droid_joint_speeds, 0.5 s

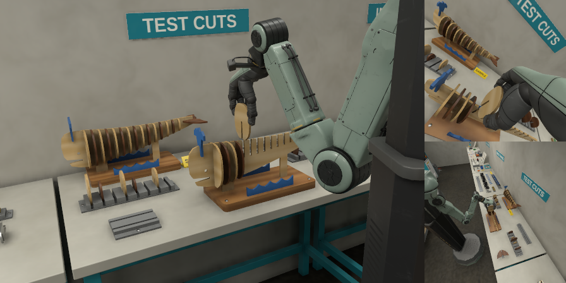R joints -42 12 138 -17 -111 8, 452 270 1049, 9 -3 -100, 93 35 7, 66, tips 19 14 149, 27 109 150, 5 89 149, -16 95 146. Torso joints 669. Base. Camera -574 341 1307, 95 2 -31, 1 -100 -5

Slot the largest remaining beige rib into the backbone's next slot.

[0.00, -0.19, -0.10, 0.03, 0.27, 0.09, 0.55, 0.000, 0.000, 0.000, 0.000, 0.000, 0.000, 0.000, 0.000, 0.000, 0.000, 0.000, 0.000, 0.000, 0.000, 0.000, 0.000]
